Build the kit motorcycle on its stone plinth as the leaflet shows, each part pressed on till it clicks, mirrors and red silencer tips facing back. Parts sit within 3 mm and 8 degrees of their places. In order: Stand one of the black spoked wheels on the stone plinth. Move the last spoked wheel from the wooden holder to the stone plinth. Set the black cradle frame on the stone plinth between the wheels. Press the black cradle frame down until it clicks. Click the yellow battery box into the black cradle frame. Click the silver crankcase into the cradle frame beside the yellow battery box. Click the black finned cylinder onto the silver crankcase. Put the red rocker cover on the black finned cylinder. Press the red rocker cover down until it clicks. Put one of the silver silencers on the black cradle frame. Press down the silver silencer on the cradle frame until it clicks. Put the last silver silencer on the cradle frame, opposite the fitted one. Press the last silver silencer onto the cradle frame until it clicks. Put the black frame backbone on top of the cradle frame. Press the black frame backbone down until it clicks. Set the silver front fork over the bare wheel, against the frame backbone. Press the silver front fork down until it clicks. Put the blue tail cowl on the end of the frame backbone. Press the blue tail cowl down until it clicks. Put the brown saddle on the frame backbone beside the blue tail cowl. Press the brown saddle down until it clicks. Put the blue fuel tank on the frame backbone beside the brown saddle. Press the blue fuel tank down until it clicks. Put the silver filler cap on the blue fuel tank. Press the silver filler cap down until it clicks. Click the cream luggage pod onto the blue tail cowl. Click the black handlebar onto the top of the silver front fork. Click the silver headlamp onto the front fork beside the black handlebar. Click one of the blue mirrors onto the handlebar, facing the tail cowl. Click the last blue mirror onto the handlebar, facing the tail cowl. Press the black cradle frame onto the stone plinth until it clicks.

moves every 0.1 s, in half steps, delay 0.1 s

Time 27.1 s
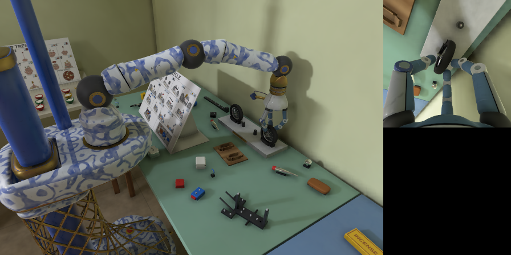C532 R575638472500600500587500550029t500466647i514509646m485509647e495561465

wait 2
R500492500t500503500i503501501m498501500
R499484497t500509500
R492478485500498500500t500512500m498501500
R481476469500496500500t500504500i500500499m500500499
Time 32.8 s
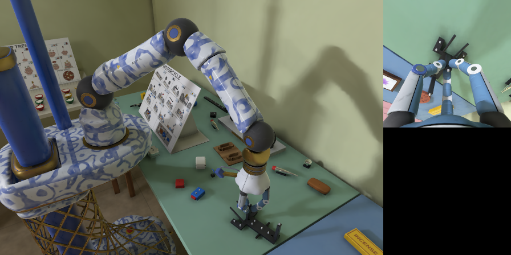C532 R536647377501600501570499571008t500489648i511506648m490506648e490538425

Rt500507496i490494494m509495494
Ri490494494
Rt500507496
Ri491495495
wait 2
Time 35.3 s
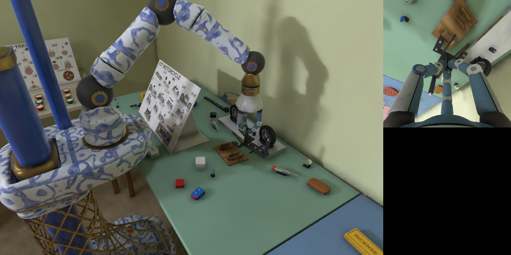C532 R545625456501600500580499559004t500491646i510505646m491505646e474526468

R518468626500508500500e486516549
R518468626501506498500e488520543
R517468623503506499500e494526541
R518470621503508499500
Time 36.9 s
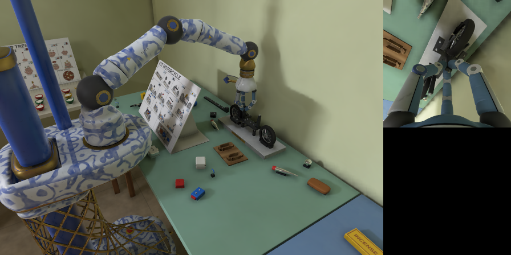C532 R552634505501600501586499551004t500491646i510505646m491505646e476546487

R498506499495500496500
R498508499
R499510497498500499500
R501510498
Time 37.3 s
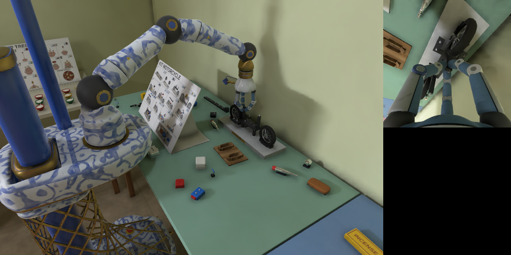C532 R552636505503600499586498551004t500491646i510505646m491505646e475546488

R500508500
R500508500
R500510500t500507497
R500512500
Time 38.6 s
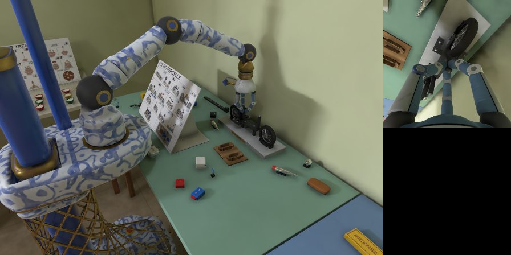C532 R552636505503600498586498551005t500491646i510505646m491505646e475546488

hold
hold
R497502501497502501500
R496504503495502502500
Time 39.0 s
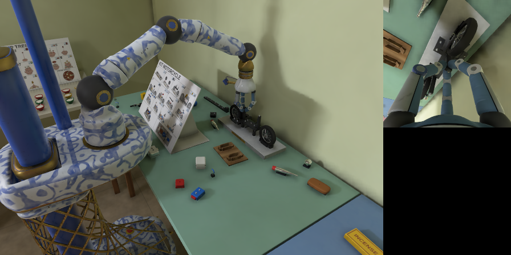C532 R552635505503600498586498551005t500491646i510505646m491505646e475546488

R498506504
R502506501499500502500
hold
R501506498
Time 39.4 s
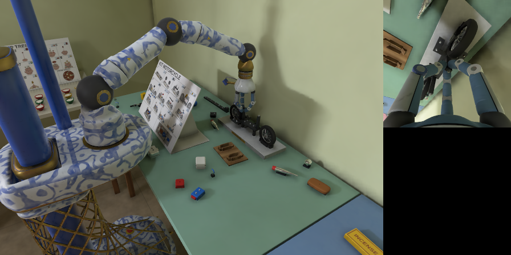C532 R551636505501600496587501550004t500491646i510505646m491505646e476548489

hold
R502508496
R503508495
R503508495
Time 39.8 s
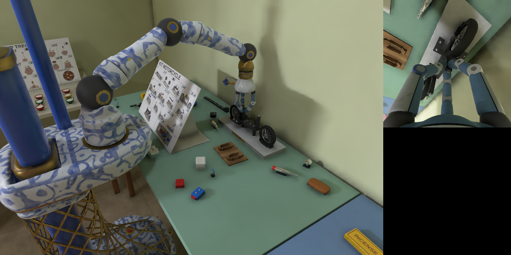C532 R552636505501600496587500550004t500491646i510505646m491505646e476548488

R502510496
hold
R498512499
R498514499
hold
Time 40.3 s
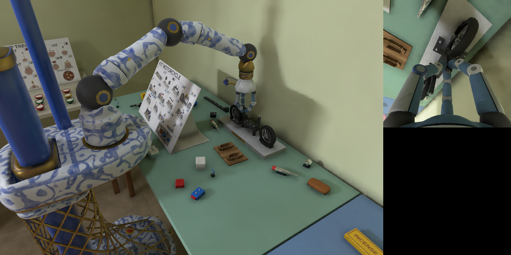C532 R552636505502600497587500550004t500491646i510505646m491505646e476548488

hold
R500508500
R500502500t500508496i488495494m512495493e497504505
R501496498e497502505
R501492498
hold
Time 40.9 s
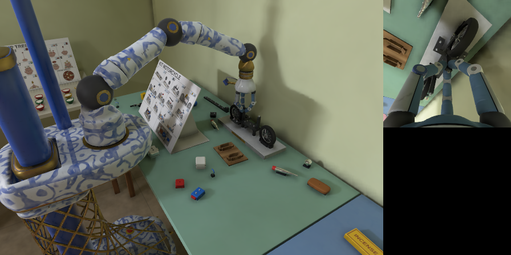C532 R552636505501600496587501550004t500491646i510505646m491506646e476548489

hold
hold
R499502502
R501504503503500499500
R501506503
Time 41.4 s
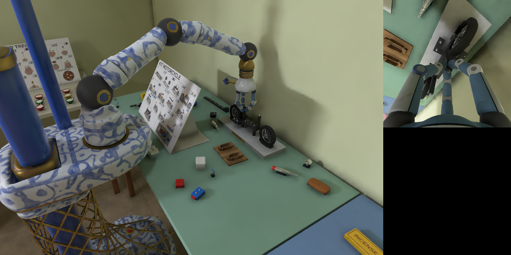C532 R552636505501600496587501550004t500491646i510505646m491506646e476548489

R500506500
R499506497
hold
R499506497
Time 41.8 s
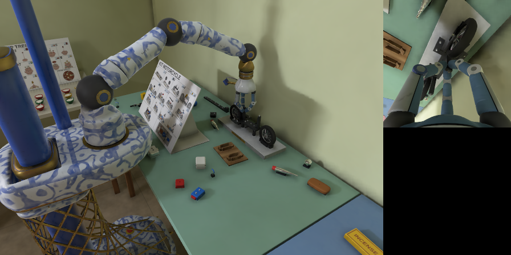C532 R552636505502600498587500550004t500491646i510506646m491506646e476548489

R496508498
hold
R497508496
hold
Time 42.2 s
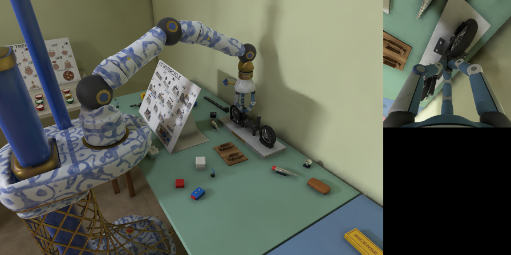C532 R551636505502600498587499550004t500492646i510506646m491506645e475548489

R499510497
R500512500
R500514500
hold
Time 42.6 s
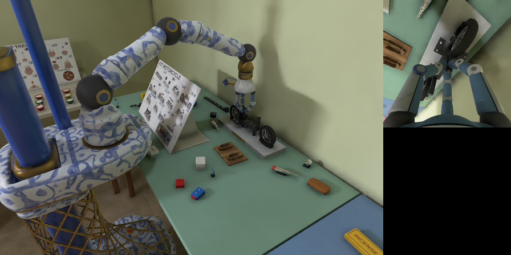C532 R551637505502600498587499550004t500492646i509506646m491506645e475548489

hold
R501506498
R501500498
R501496498
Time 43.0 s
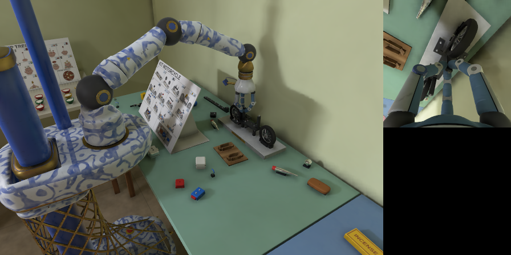C532 R551636505502600498587500550004t500492646i510506646m491506645e475548489

R499492497
hold
R500496500
hold
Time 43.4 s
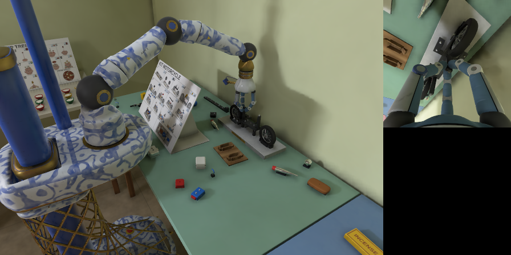C532 R551635505502600497587500550004t500492646i510506646m491506646e475547489

R500498500
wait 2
R497500496502506501500i487494493
R494502493502508501500
R496504494502506501500
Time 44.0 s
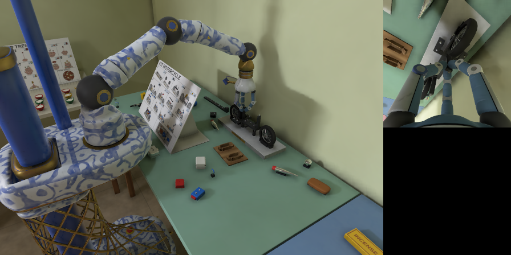C532 R551635505501600498587500549004t500492646i510506646m491506646e475547489

R499504497
R498506499
R498506499
R500506500
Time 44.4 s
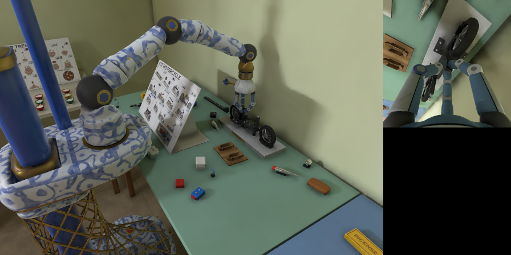C532 R551637504501600499589500546004t500492646i510506646m491506646e475547489

R500506500
R500504500
hold
hold
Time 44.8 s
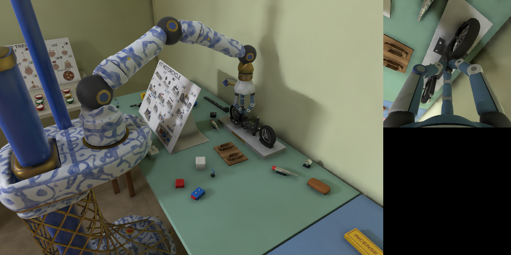C532 R551637504501600499589500546004t500492646i510506646m491506645e475547489

Rt500504498i493497497m506497497
Rt500499500i499500500m501500500
Ri501500500m499500500
Rt500498500i501501500m499501500
Rt500498500i502501500m498501500
Rt500497500i502502500m498502500
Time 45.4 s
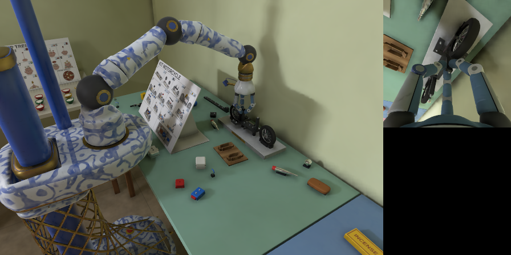C532 R551638504501600499589500546009t500489646i512506646m489507646e476547489

Rt500492500i506504500m493504500
Rt500492500i505503500
Rm496502500
hold
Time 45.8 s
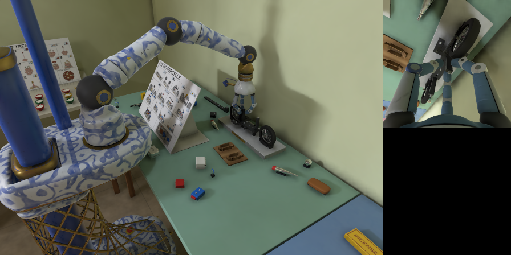C532 R551638504501600499589500546022t500481646i516509646m483510646e476547489

hold
hold
R500490500
R500478500
R500470500
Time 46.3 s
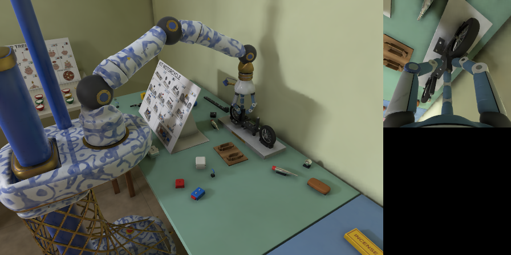C532 R551636504501600499589500546023t500481646i517510646m483510646e475546488

R501472498t500499501m500500501
R501482498
hold
hold
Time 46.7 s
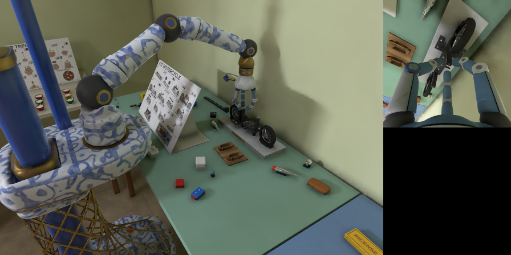C532 R551632504501600499589500546024t500480647i517510646m483511647e475544488

hold
R503500495t500506500i496498500m505497500
R508500488
R515500478502500501500t500506500i496498500m505497500
R521502470t500506500i496497500m505497500
